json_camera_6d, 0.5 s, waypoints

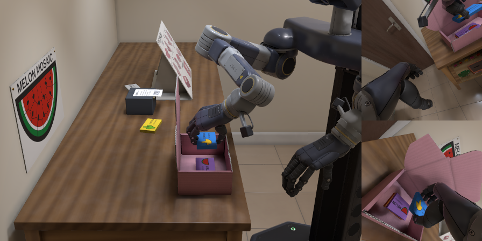R 77 58 1199, -1 60 80, -100 -3 1, 50, tips 15 15 124, 21 82 125, 4 79 125, -12 75 122, -28 77 109. L 296 152 965, -3 91 42, 99 -3 12, 76, tips 15 -2 124, 21 -92 126, 4 -93 126, -12 -93 122, -28 -94 107. Base. Camera 1464, -1 -91 -42
{"right": {"position": [0.077, 0.058, 1.199], "rotation": [-0.027, 0.799, -0.601, -1.000, -0.030, 0.006], "gripper": 0.050, "thumb": [0.015, 0.015, 0.124], "index": [0.021, 0.082, 0.125], "middle": [0.004, 0.079, 0.125], "ring": [-0.012, 0.075, 0.122], "little": [-0.028, 0.077, 0.109]}, "left": {"position": [0.296, 0.152, 0.965], "rotation": [-0.123, -0.420, 0.899, 0.992, -0.028, 0.123], "gripper": 0.076, "thumb": [0.015, -0.002, 0.124], "index": [0.021, -0.092, 0.126], "middle": [0.004, -0.093, 0.126], "ring": [-0.012, -0.093, 0.122], "little": [-0.028, -0.094, 0.107]}, "base": [0.000, 0.000, 0.000]}

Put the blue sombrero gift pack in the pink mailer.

{"right": {"position": [0.076, 0.087, 1.213], "rotation": [-0.027, 0.799, -0.601, -1.000, -0.029, 0.006], "gripper": 0.035, "thumb": [0.016, 0.031, 0.122], "index": [0.021, 0.071, 0.124], "middle": [0.005, 0.073, 0.123], "ring": [-0.012, 0.076, 0.122], "little": [-0.028, 0.077, 0.109]}, "left": {"position": [0.296, 0.152, 0.965], "rotation": [-0.123, -0.420, 0.899, 0.992, -0.028, 0.123], "gripper": 0.076, "thumb": [0.015, -0.002, 0.124], "index": [0.021, -0.092, 0.125], "middle": [0.004, -0.093, 0.126], "ring": [-0.012, -0.093, 0.122], "little": [-0.028, -0.095, 0.108]}, "base": [0.000, 0.000, 0.000]}
